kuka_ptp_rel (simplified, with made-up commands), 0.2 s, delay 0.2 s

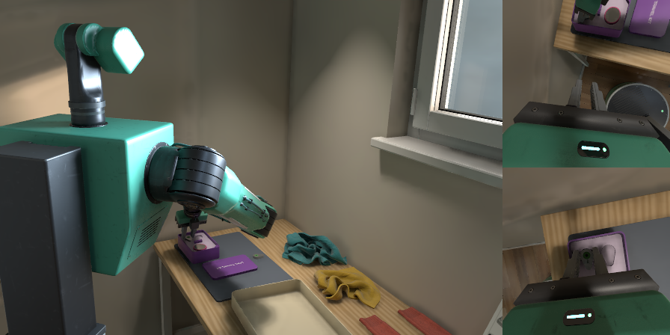R joints 56 8 -74 68 -130 62 13, 684 70 62, 28 29 -91, 71 -71 -1, 25. L joints 34 41 -53 132 -146 96 23, 476 158 187, 41 -8 -91, -63 -74 -22, 18. Torso joints 734. Base. Camera -774 -633 812, 92 28 -28, 30 -95 2

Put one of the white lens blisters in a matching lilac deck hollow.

R: GRIP(40.2)
